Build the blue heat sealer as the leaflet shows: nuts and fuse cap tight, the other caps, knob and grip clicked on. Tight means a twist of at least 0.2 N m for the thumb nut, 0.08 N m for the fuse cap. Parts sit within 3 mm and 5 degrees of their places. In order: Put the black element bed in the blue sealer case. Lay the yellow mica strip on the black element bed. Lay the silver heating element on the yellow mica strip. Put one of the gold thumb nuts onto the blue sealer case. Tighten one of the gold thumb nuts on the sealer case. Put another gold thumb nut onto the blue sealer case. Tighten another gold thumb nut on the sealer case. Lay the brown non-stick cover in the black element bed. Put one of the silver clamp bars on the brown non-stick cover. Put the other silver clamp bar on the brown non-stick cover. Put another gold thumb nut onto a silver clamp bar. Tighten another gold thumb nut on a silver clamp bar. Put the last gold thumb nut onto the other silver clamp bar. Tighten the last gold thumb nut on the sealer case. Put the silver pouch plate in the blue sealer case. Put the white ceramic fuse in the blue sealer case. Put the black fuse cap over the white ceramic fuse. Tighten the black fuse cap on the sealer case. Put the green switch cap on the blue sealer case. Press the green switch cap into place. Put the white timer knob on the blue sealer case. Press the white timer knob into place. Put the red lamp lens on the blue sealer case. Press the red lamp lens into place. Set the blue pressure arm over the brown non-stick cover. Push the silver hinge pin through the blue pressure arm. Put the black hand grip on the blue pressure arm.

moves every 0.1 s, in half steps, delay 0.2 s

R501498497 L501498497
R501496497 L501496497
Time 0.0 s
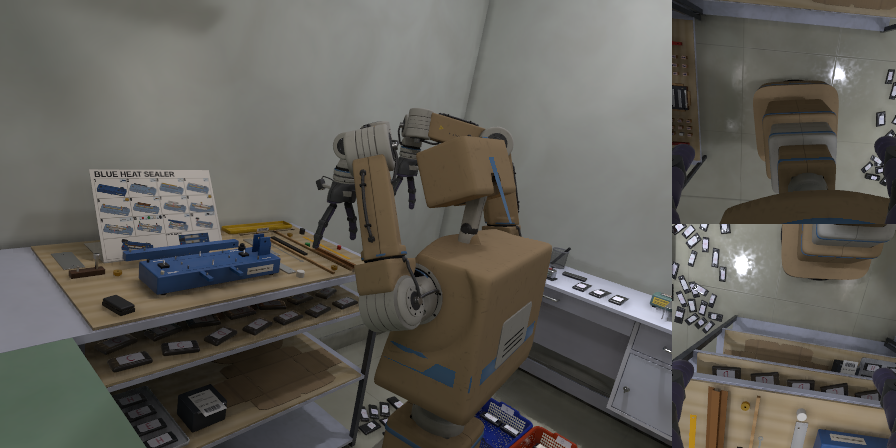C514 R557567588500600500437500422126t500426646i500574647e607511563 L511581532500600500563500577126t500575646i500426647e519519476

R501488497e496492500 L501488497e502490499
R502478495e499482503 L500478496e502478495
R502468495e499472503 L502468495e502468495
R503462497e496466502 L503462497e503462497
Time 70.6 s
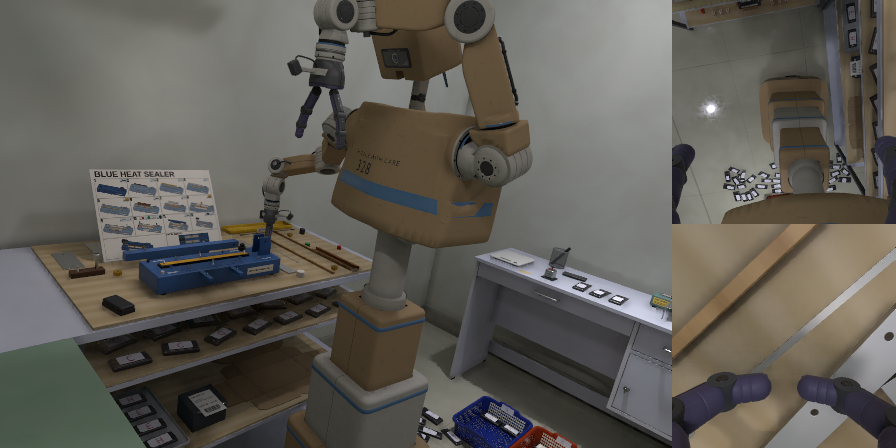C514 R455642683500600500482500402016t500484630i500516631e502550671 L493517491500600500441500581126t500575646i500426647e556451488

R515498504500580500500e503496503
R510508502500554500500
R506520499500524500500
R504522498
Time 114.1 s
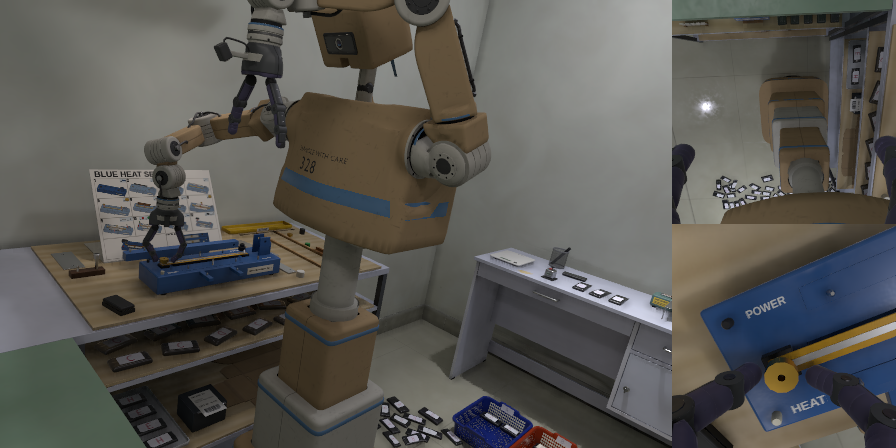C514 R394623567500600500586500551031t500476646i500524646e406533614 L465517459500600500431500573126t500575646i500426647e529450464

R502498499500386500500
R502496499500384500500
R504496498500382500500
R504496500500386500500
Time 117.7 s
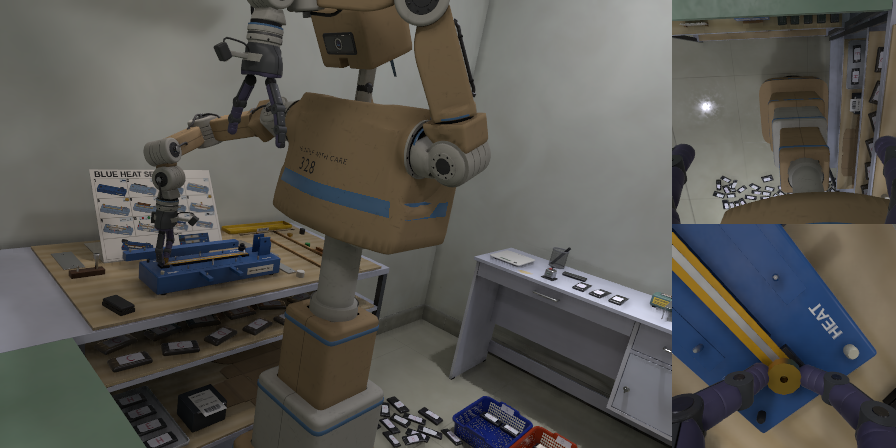C514 R394624567499600500480500402018t500483645i500517646e406534614 L465517459500600500431500573126t500575646i500426647e529450464

R504496500499616498500
R504496500500616500500
R506496499500610500500
R506496499500582500500
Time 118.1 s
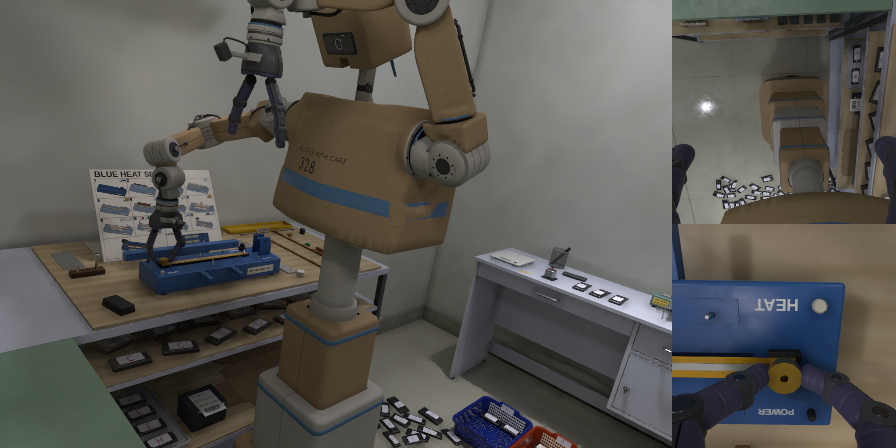C514 R394624567500600500413500450018t500483645i500517646e406535614 L465517459500600500431500573126t500575646i500426647e529450464

R504496500500550500500
R504496500500536500500
R504496500500532500500
R504496500500532500500
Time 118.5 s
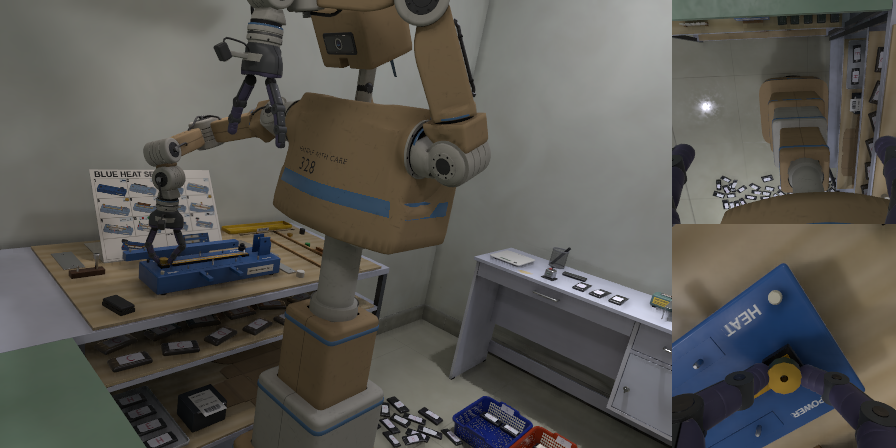C514 R394624567500600500400500494018t500483645i500517646e407536614 L465517459500600500431500573126t500575646i500426647e529450464

R504496498500530500500
R504496498500530500500e509524500
R504496500500520500500e512528501
hold
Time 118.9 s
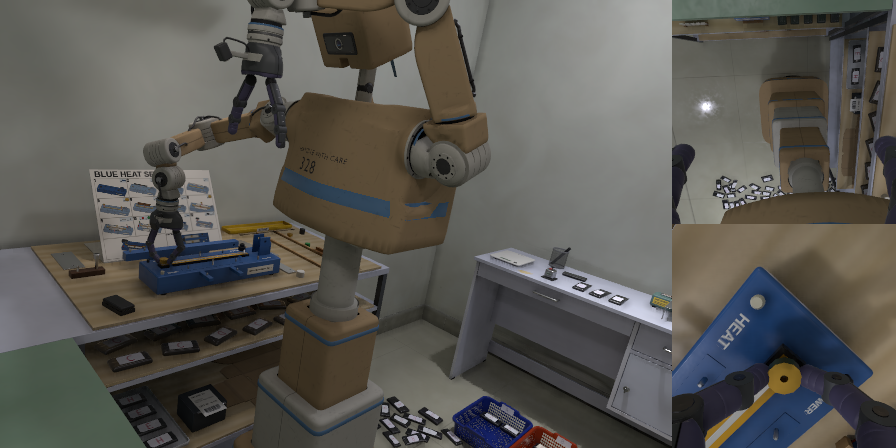C514 R394624567500600500402500517018t500483645i500517646e407538614 L465517459500600500431500573126t500575646i500426647e529450464

Ri500472486
hold
Rt500514495i500477490
R504494500500496500500t500505498i500491497
R504492500500490500500t500499500i500501500
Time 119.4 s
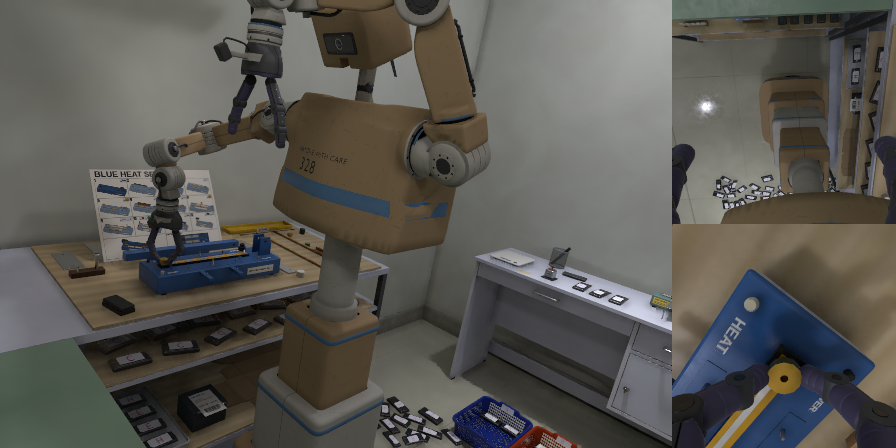C514 R394624567500600500402500521018t500483645i500517646e408540614 L465517459500600500431500573126t500575646i500426647e529450464

R504492498500452500500t500497500i500503500e490478498
R504492498500410500500t500495500i500504500e486468498
R504494500500388500500t500496500e491478500
R504496500500384500500t500499500
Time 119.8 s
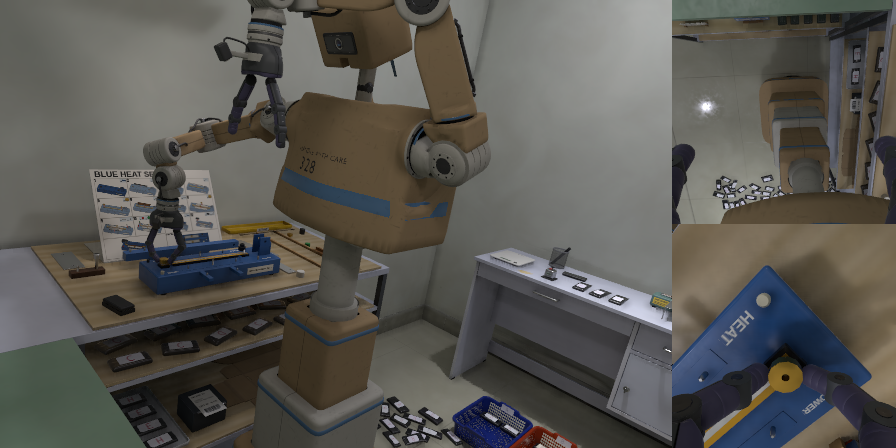C514 R394623567500600500401500487024t500480645i500520647e407536614 L465517459500600500431500573126t500575646i500426647e529450464

R503496501500382500500
R503498501500384500500t500500501i500501500
R504498500500384500500t500499501
R504496500500384500500t500498500
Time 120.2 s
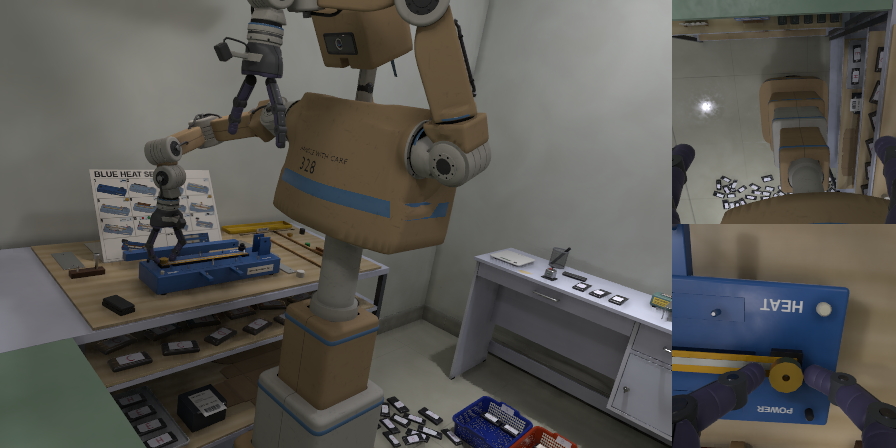C514 R394623567500600500445500416027t500478646i500522647e406534614 L465517459500600500431500573126t500575646i500426647e529450464

R502496499500386500500
R502496499500384500500t500499500
R503496501500384500500
R503496501501384502500
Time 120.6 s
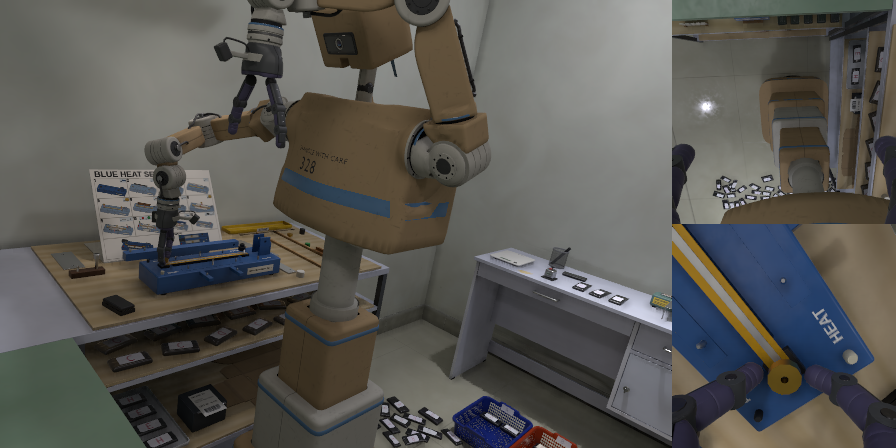C514 R394623567500600500528500404030t500476646i500523647e406534614 L465517459500600500431500573126t500575646i500426647e529450464

R503498501501386502500
R503498501500382500500
R503496501500382500500
R503496501501384502500
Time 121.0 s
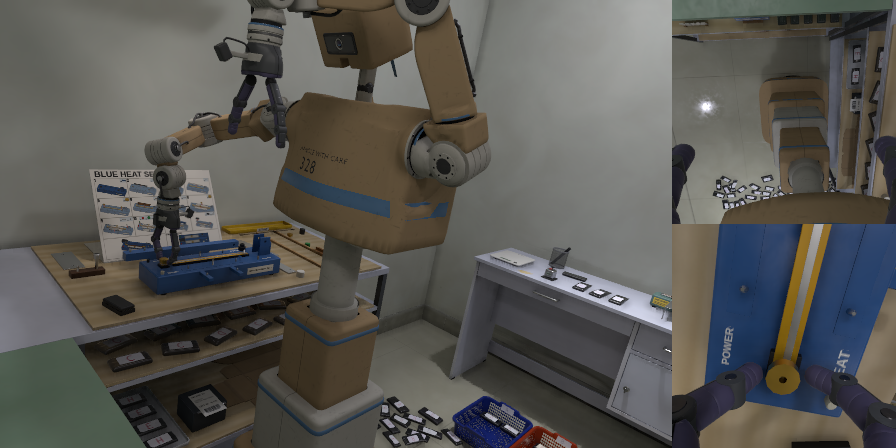C514 R394624567500600500591500459030t500476646i500523647e406534614 L465517459500600500431500573126t500575646i500426647e529450464

R502496499501386502500
R502496499500384500500
R503496501500384500500
R503498501500384500500
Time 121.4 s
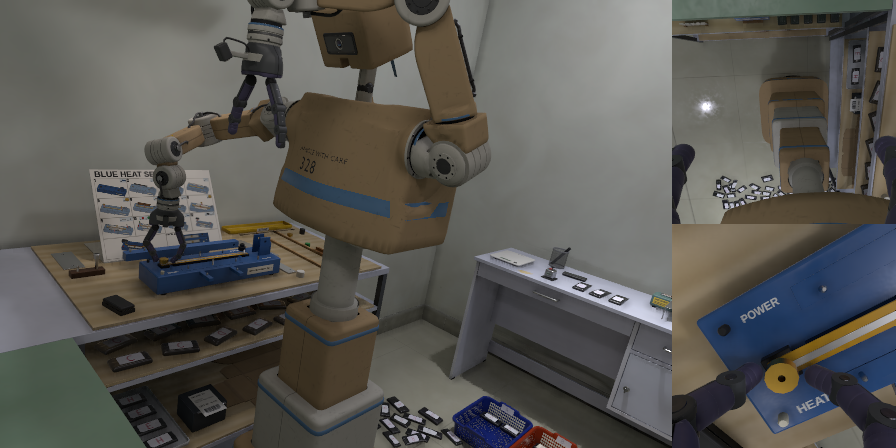C514 R394623567500600500591500542030t500476646i500523647e406533614 L465517459500600500431500573126t500575646i500426647e529450464

R502498499500384500500
R504496498500382500500
R504496498500384500500
R503496501500384500500e497494497
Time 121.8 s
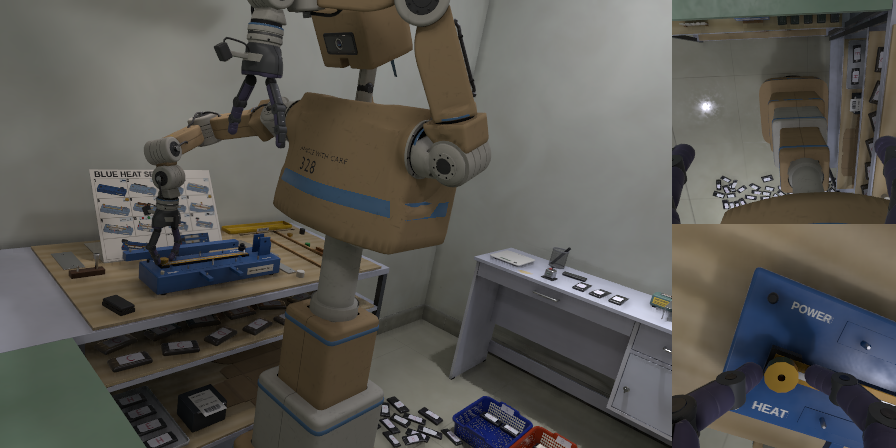C514 R394623567500600500527500596030t500476646i500523647e406533613 L465517459500600500431500573126t500575646i500426647e529450464

R503496501498382501500
R502496499498390501500
R504498498500426500500
R504498498500472500500
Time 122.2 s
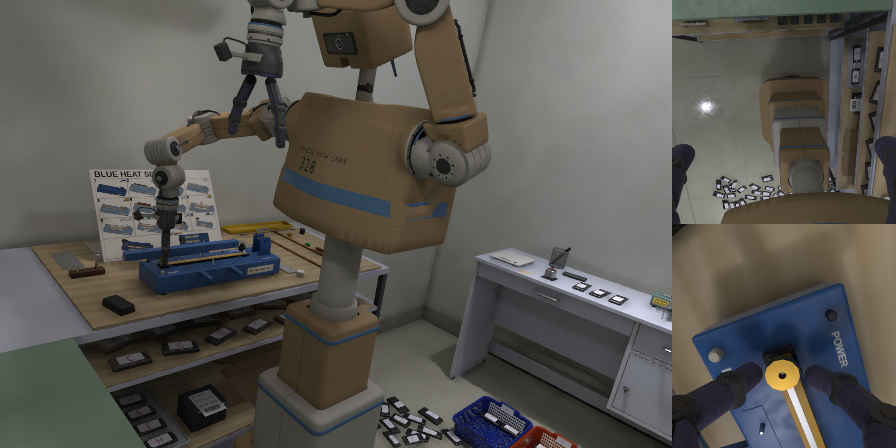C514 R394623567500600500446500584030t500476646i500523647e405532614 L465517459500600500431500573126t500575646i500426647e529450464

hold
R503496501
Rt500505500i500495500
Ri500494500
R504498498t500505500
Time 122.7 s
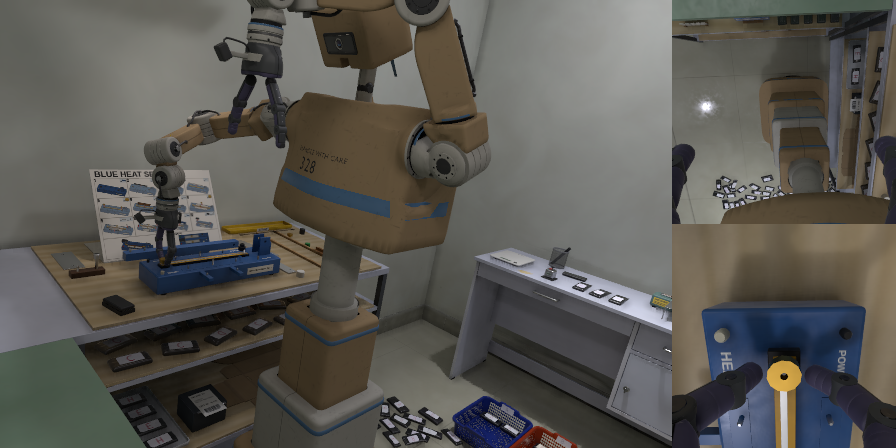C514 R394624567500600500436500577030t500476646i500523647e405532613 L465517459500600500431500573126t500575646i500426647e529450464

R504500498501504502500t500505500i500494500
R503500501501506502500t500503499i500495498
R503498501500508500500t500509496i500485494
R503498501500516500500t500516493i500475488
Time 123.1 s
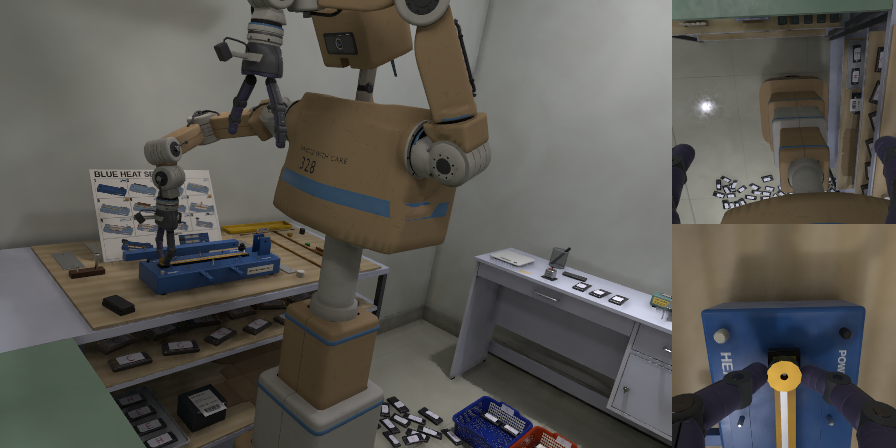C514 R394624567500600500437500578020t500482646i500518647e405532613 L465517459500600500431500573126t500575646i500426647e529450464

R504498500500550500500t500519491i500472486
R504496500500590500500
R503496501500610500500t500519492
R503496501500616500500
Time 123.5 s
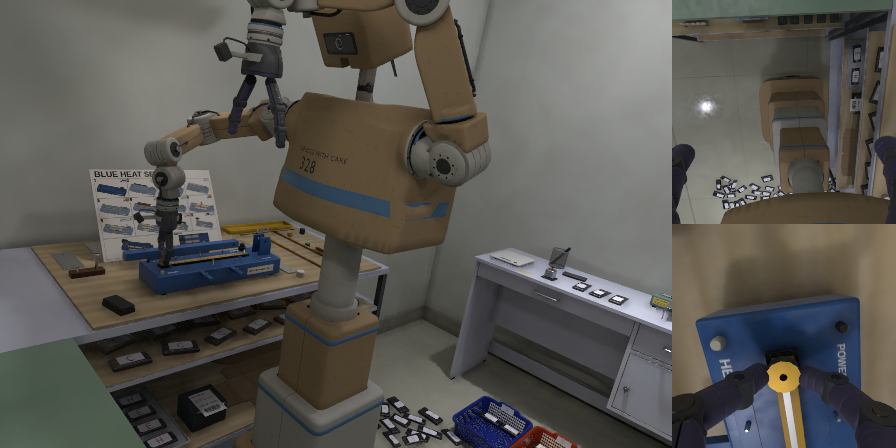C514 R394624567500600500460500592017t500483645i500516646e405532613 L465517459500600500431500573126t500575646i500426647e529450464

R503496501500614500500
R503498503500616500500
R503498503500616500500
R503496503501614502500
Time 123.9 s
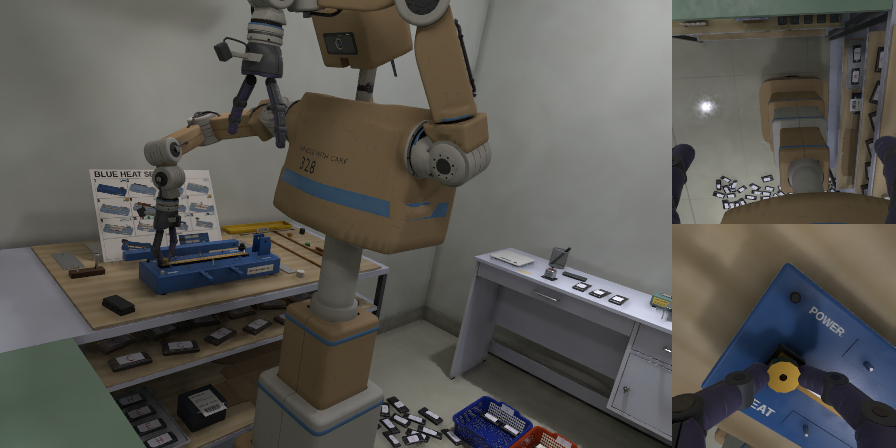C514 R394624567500600500542500591017t500483646i500516646e406533614 L465517459500600500431500573126t500575646i500426647e529450464

R503496503502614499500
R505498502502614499500
R505496502500616500500e498500496
R506496504500616500500
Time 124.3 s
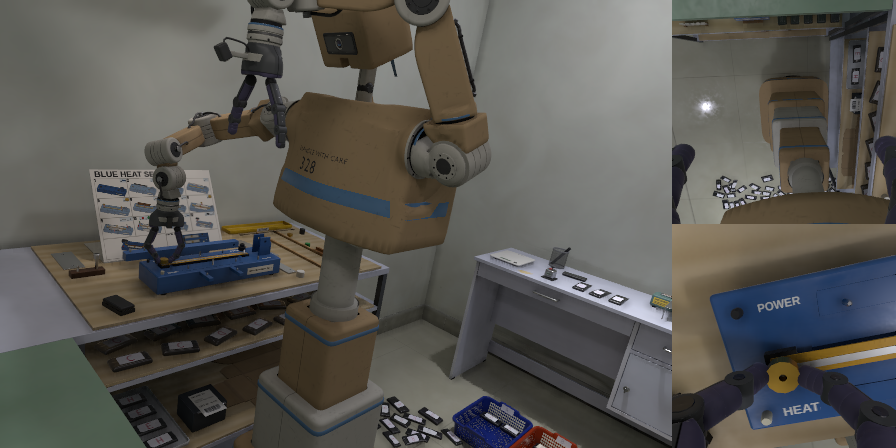C514 R394624566500600500596500529017t500482646i500516646e406534614 L465517459500600500431500573126t500575646i500426647e529450464

R506496504500616500500
R505498502502616499500
R505498502501614497500
R506496504499616498500
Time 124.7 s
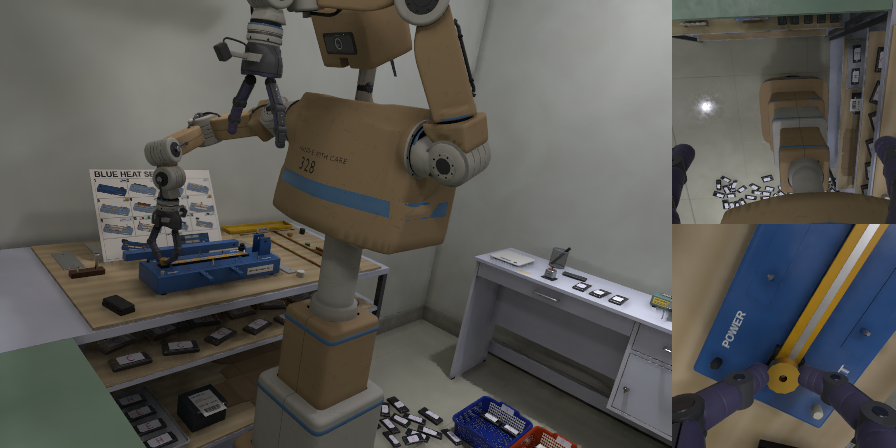C514 R394624566499600499585500448017t500482646i500516646e406534614 L465517459500600500431500573126t500575646i500426647e529450464

R507496501500614500500
R507498501500616500500
R507498501500616500500
R507496501499608498500
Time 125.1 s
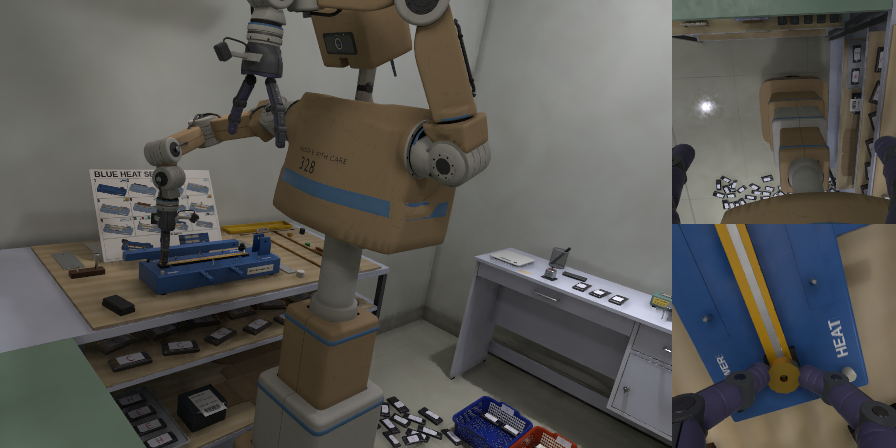C514 R394624566499600500516500401017t500483646i500516646e406535614 L465517459500600500431500573126t500575646i500426647e529450464

R507496501499572498500
R507496501500530500500
hold
hold
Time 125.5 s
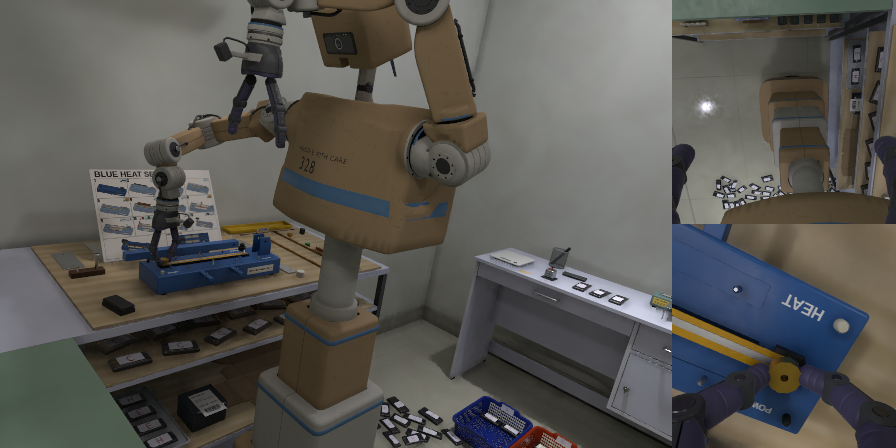C514 R394624567500600499455499411017t500483645i500517646e407535614 L465517459500600500431500573126t500575646i500426647e529450464

R506496499501496497500t500515494i500477490
R506494499501486497500t500506498i500491497
R506494499500450500500t500499500i500501500
R506494499500410500500t500497500i500503500
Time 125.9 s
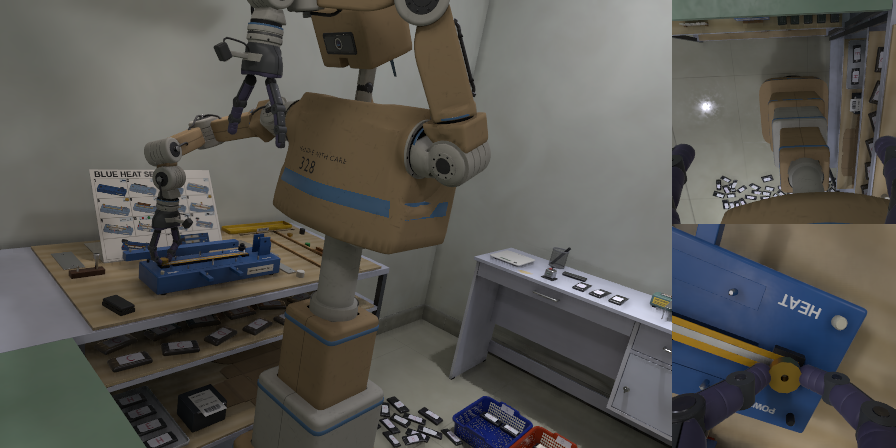C514 R394624567500600500456500410017t500483646i500517646e407535614 L465517459500600500431500573126t500575646i500426647e529450464

R506494499500390500500t500495500i500504500
R504496500500396500500
R502496499500434500500
R502498499500476500500t500498500i500502500
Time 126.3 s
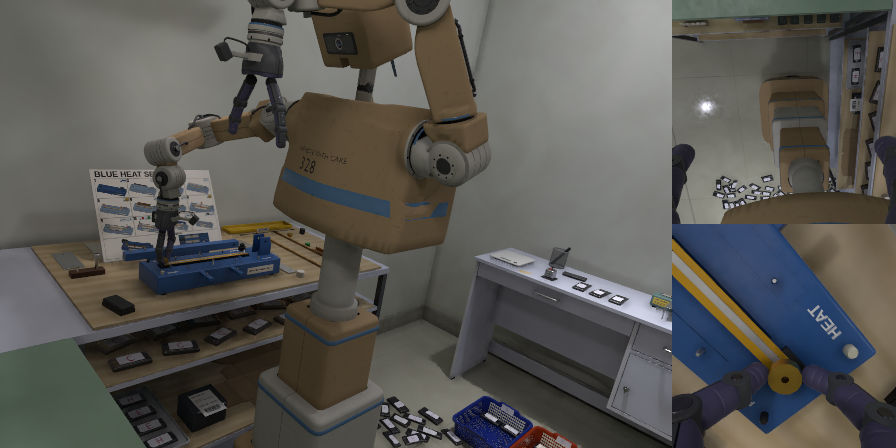C514 R394624567500600500518500402025t500479646i500521647e406535614 L466517459500600500431500573126t500575646i500426647e529450464

hold
hold
Rt500504500i500495500
R502498499500502500500
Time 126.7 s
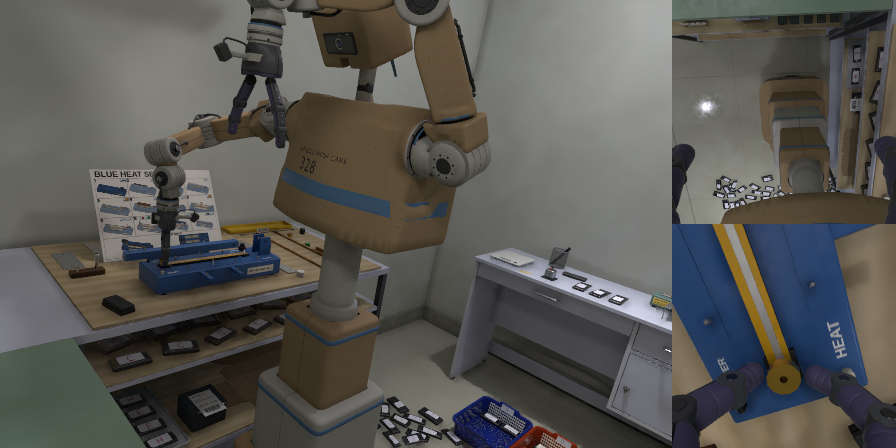C514 R394624567500600500537500407030t500477646i500523647e406535614 L465517459500600500431500573126t500575646i500426647e529450464

R502498499500504500500t500504500i500495500
R502498499500506500500t500504500i500495500
R503498501501508502500t500499500i500495500
R503498501501516502500t500504499i500493498e497494499
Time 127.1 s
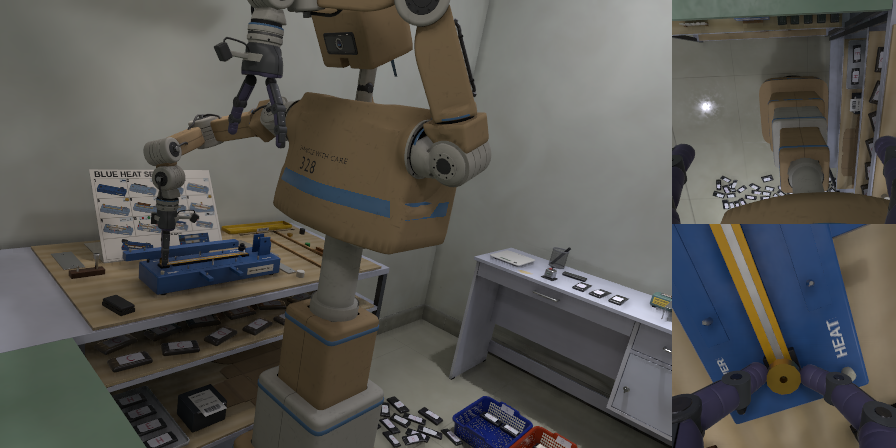C514 R394624567500600500534500406021t500481646i500518647e406535614 L465517459500600500431500573126t500575646i500426647e529450464

R502496499500544500500t500514494i500479490
R502496499500568500500t500524489i500467481
R503498501500552500500t500526487i500463478
R503496501500522500500t500526487
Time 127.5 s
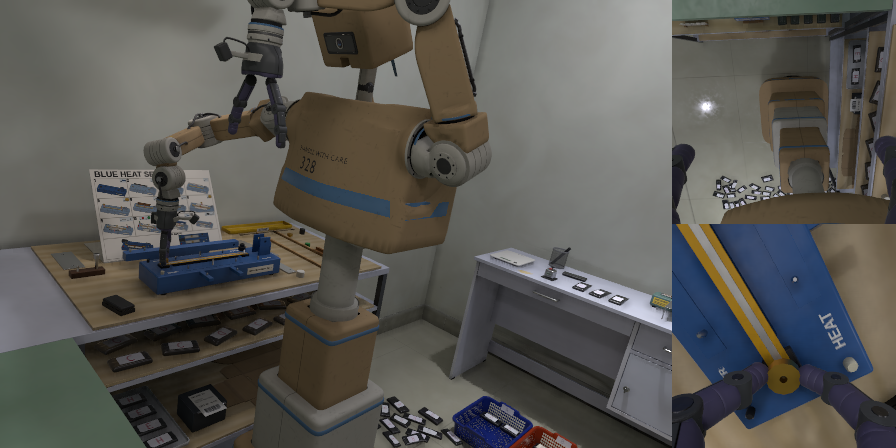C514 R394624566500600500506500400018t500482645i500516646e406534613 L465517459500600500431500573126t500575646i500426647e529450464

hold
hold
R502496499498520501500
R502496499498542501500
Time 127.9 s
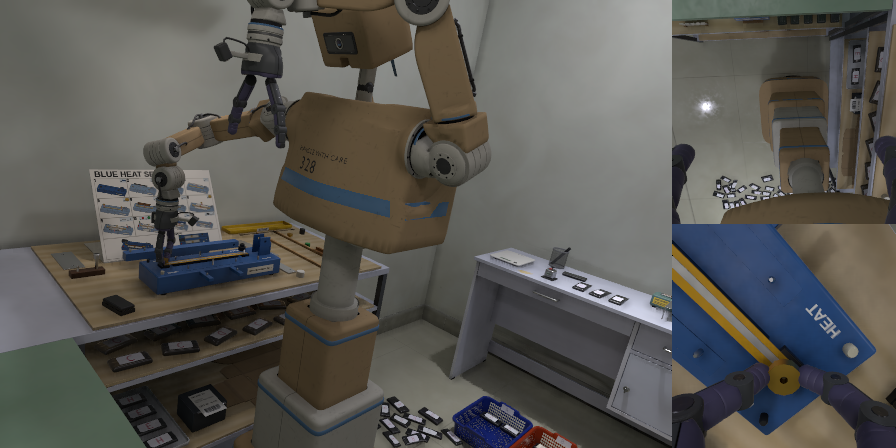C514 R394624567500600500496500400017t500483645i500516646e406535613 L465517459500600500431500573126t500575646i500426647e529450464

R502496499501552502500
R502496499501550502500
R502496499500532500500
hold
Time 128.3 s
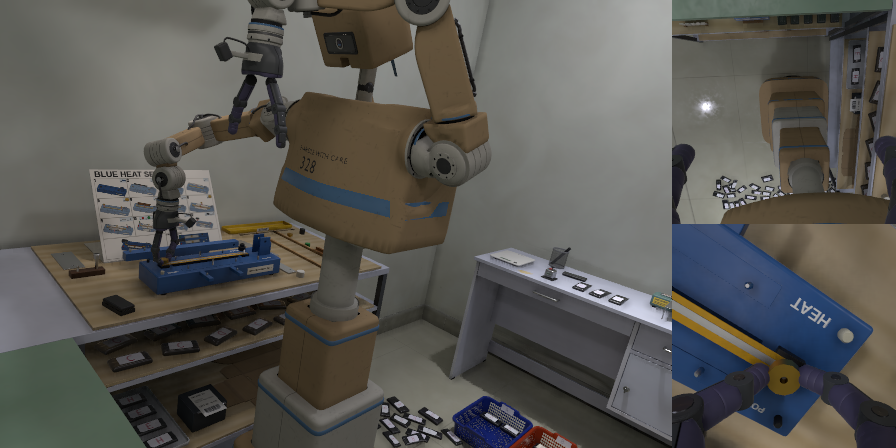C514 R394624566500600500464500407017t500483645i500516646e406535613 L465517459500600500431500573126t500575646i500426647e529450464

hold
R503496501500522500500
R503496501500544500500
R503496501500552500500
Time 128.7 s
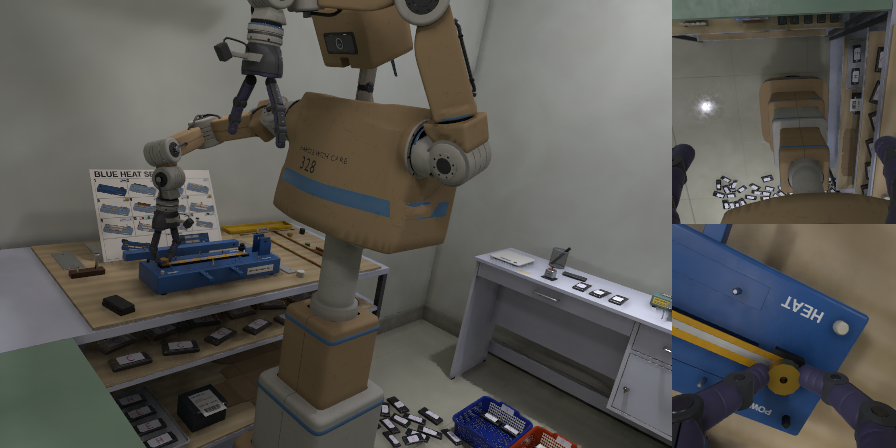C514 R394624566500600500454500411017t500482645i500516646e406535613 L465517459500600500431500573126t500575646i500426647e529450464

R501496502501550502500
R497496503501532502500
hold
hold
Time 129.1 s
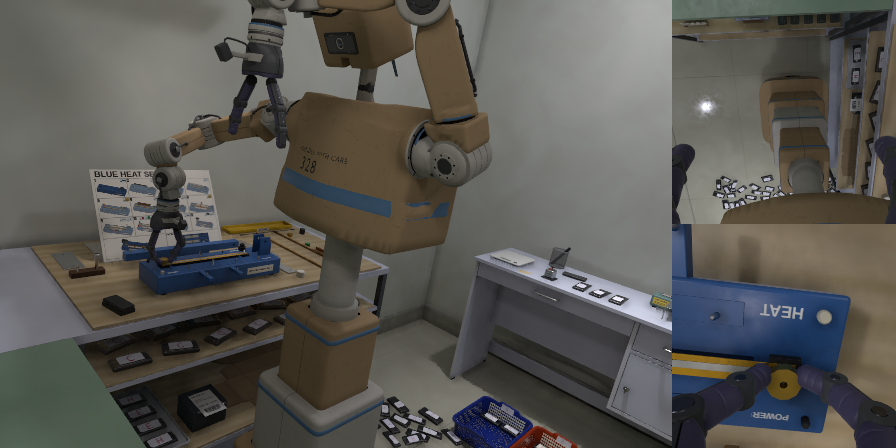C514 R395624566500600500429500430015t500484645i500515646e406536613 L466517459500600500431500573126t500575646i500426647e529450464

hold
R497494508501498502500t500518492i500472486
R497494508501488502500t500506498i500490497
R499494507503450501500t500499500i500501500
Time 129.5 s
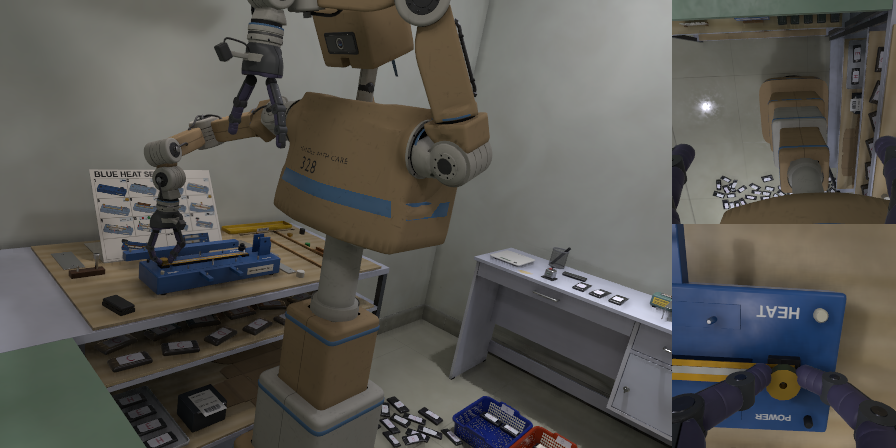C514 R395624566500600499429500430015t500484645i500515646e407535614 L466517459500600500431500573126t500575646i500426647e529450464

R499492507503416501500t500497500i500503500
R498494505501434502500t500496499i500504499
hold
Rt500499500
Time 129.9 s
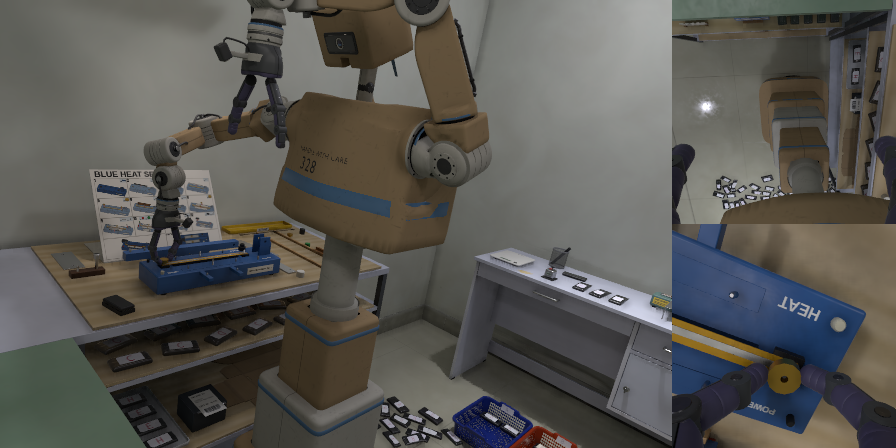C514 R394624567500600500464500407023t500480645i500519647e406535614 L465517459500600500432500573126t500575646i500426647e529450464

hold
Rt500499501i500502501
Rt500498501
Rt500503501i500497501
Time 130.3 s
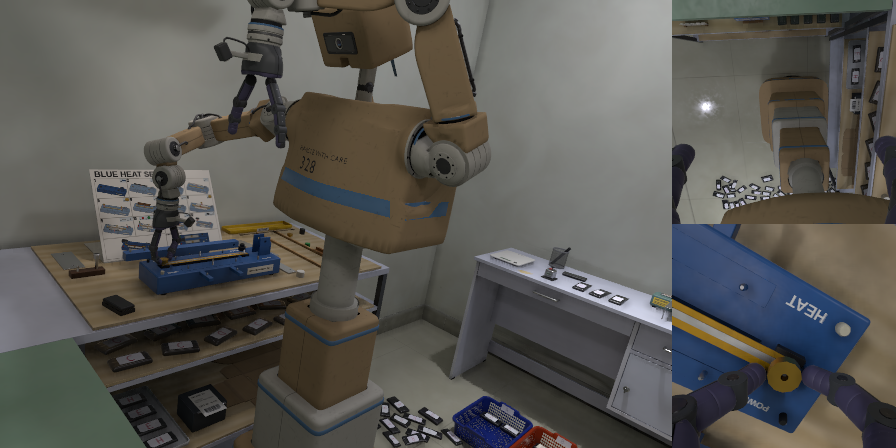C514 R394624567500600500465500406026t500478645i500521646e406535614 L465517459500600500431500573126t500575646i500426647e529450464

Ri500495500
R504498500500502500500t500504500
R504500500500504500500t500505500i500494500
R504498500500506500500t500504499i500493498
R502498499500508500500t500514494i500479491
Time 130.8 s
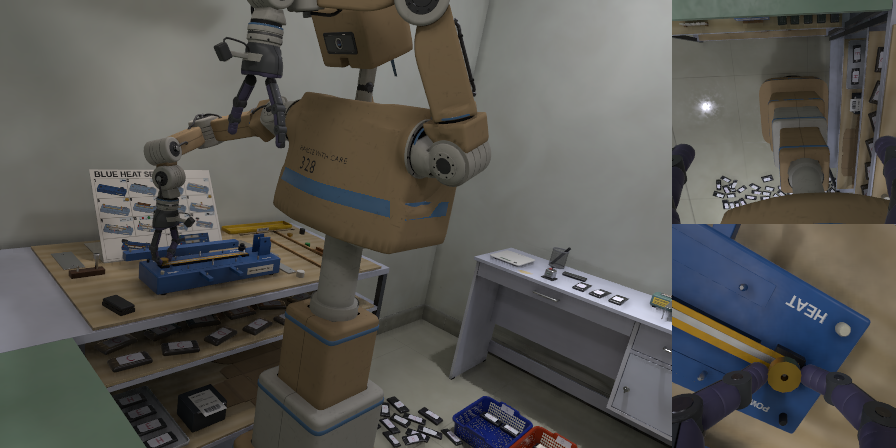C514 R394624567500600500464500407021t500481646i500519647e406535614 L465517459500600500431500573126t500575646i500426647e529450464

R502498499500508500500t500523488i500466481
Rt500525487i500463478
Rt500525487i500463479
hold
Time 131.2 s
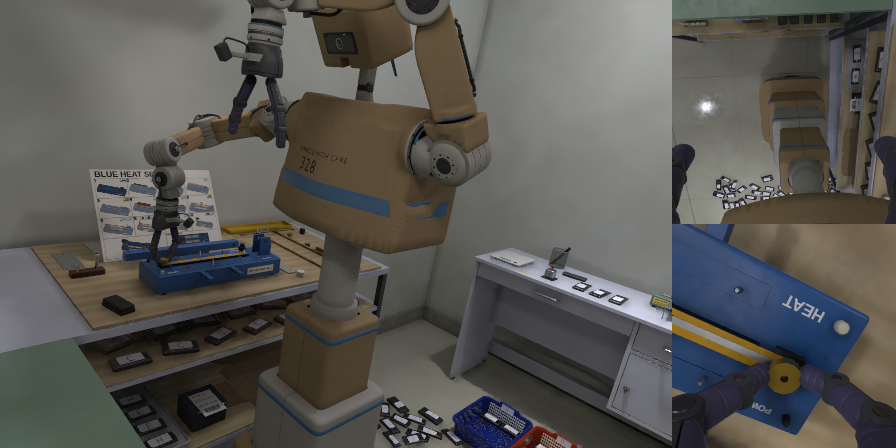C514 R394624567500600500460500408017t500483645i500517646e406535614 L465517459500600500431500573126t500575646i500426647e529450464

hold
R504496500500502500500
R504496500500506500500
R502496499500522500500
R502496499500540500500
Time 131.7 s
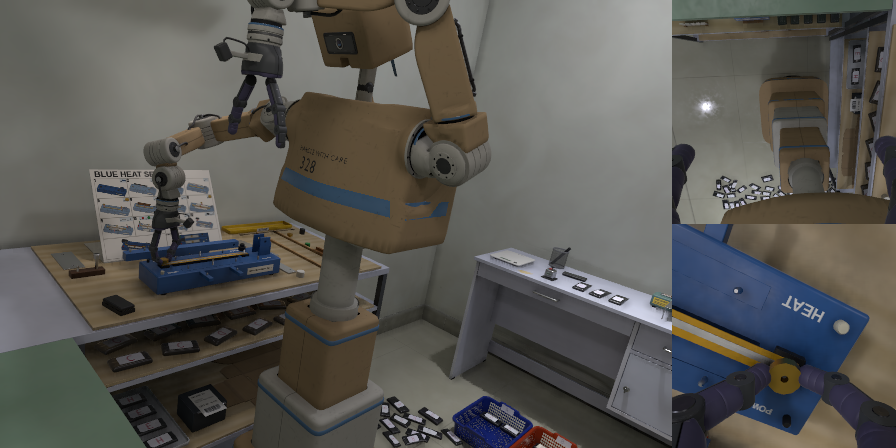C514 R394624567500600500459500409017t500484645i500517646e406535614 L465517459500600500431500573126t500575646i500426647e529450464

R502496499500550500500
R502496499501550502500
R502496499501534502500
hold
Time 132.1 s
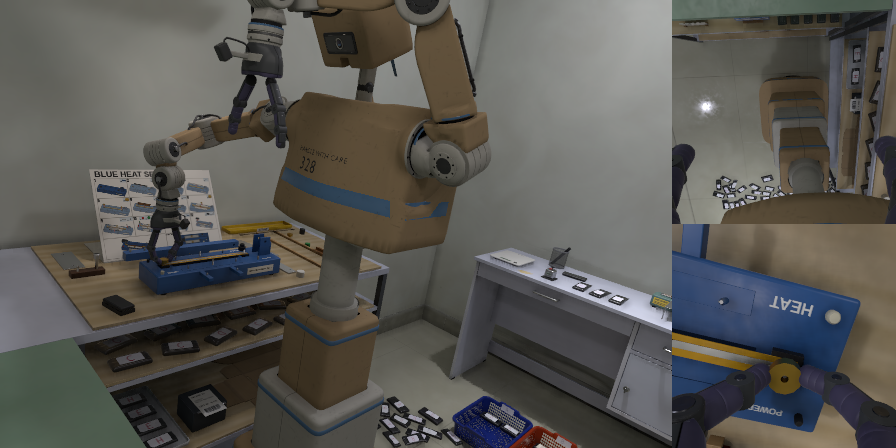C514 R394624567500600500435500424017t500483645i500517646e406535614 L465517459500600500431500573126t500575646i500426647e529450464

hold
hold
R502496499500532500500
R502496499500556500500e495490498
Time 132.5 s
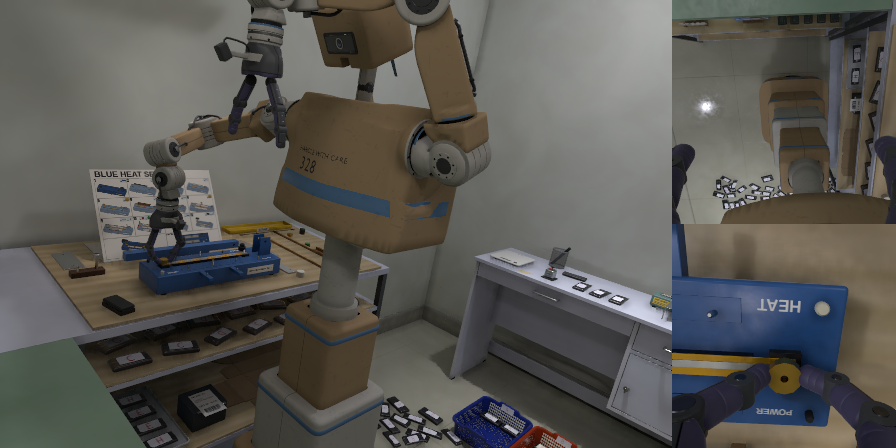C514 R394624567500600500428500430017t500483645i500517646e407536613 L465517459500600500431500573126t500575646i500426647e529450464

R502496499500544500500
hold
hold
hold
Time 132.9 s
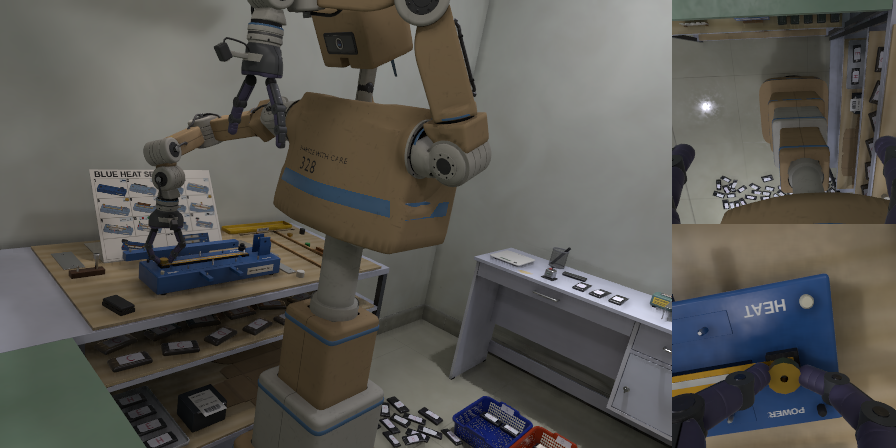C514 R394624567500600500413500452017t500483645i500517646e406534613 L465517459500600500431500573126t500575646i500426647e529450464

hold
hold
hold
hold
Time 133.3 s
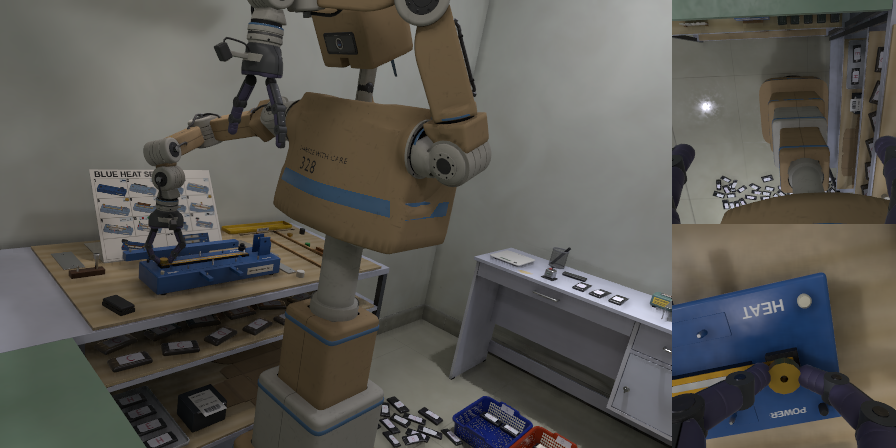C514 R394624566500600500412500452017t500483645i500516646e406534613 L465517459500600500431500573126t500575646i500426647e529450464

hold
hold
hold
R503496501500502500500
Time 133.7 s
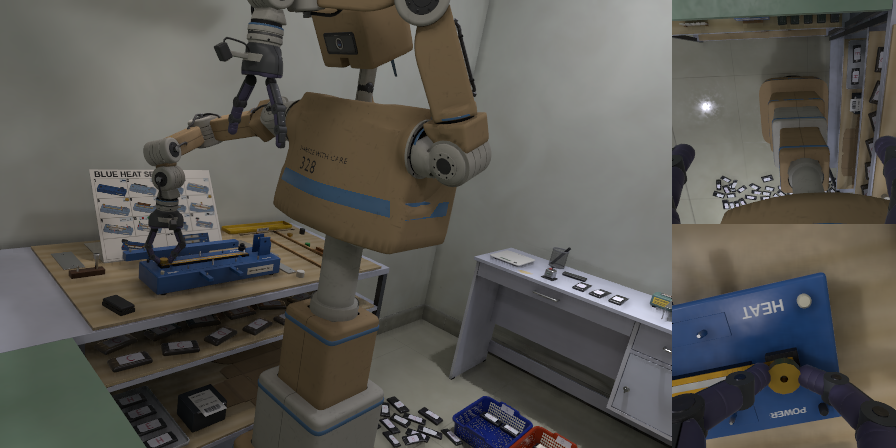C514 R394624566500600500412500452017t500483645i500516646e406534613 L465517459500600500431500573126t500575646i500426647e529450464

hold
Rt500513495i500480492
Rt500499500i500499500
Rt500498500i500502500
Rt500496500i500504500
Rt500493500i500508500
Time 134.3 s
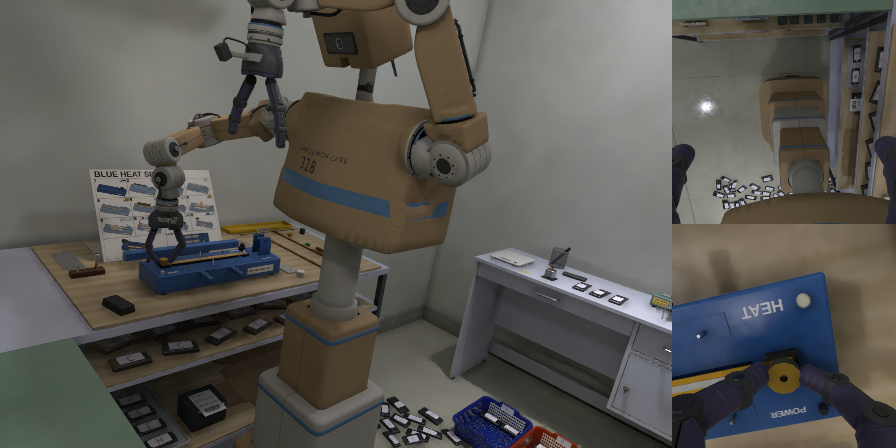C514 R394624566500600500412500452021t500481646i500518647e406534613 L465517459500600500431500573126t500575646i500426647e529450464

Rt500492500i500508500
Rt500495500i500505500
hold
R505484502500502500500
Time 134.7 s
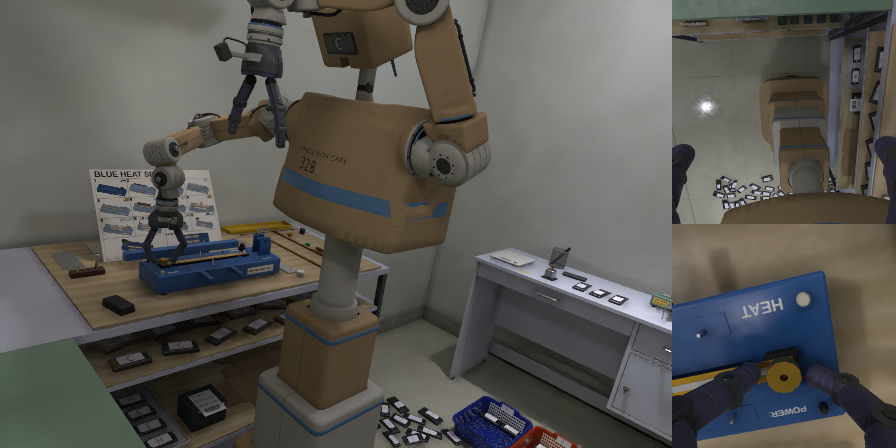C514 R394624567500600500412500453036t500473646i500526647e406534613 L465517459500600500431500573126t500575646i500426647e529450464

R506460508500504500500
R510454537500514500500
R520468579500530500500
R528482608500542500500
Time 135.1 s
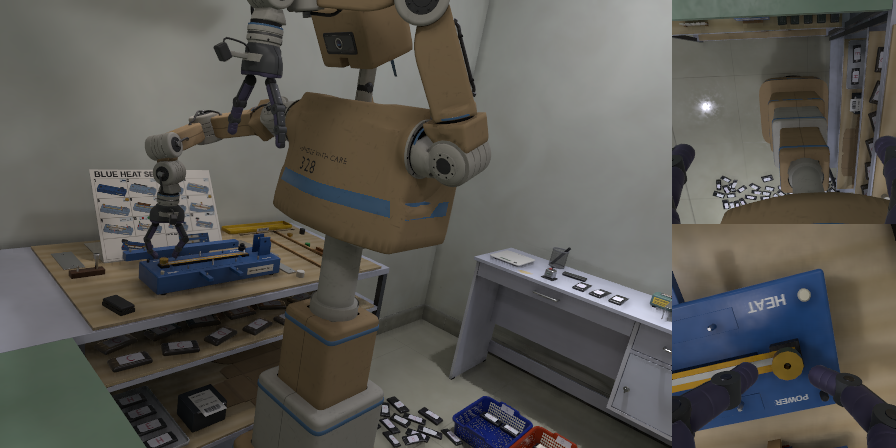C514 R394618570500600500410500457036t500473646i500526647e407529617 L465517459500600500432500573126t500575646i500426647e529450464

R531490618498546501500
R531492620498548501500
R529494619500548500500e546412530
R529496620499546498500
